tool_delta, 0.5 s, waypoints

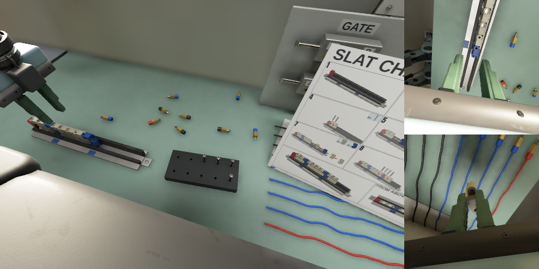R 700 310 -11, 0 100 0, 27 0 -96, 13. L -325 279 260, 0 100 0, 30 0 95, 26. Base. Head 17 54. Camera 436, 0 81 58, 100 0 0

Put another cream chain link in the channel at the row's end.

R457455473501500503487 L500500500 B500500500 E500499
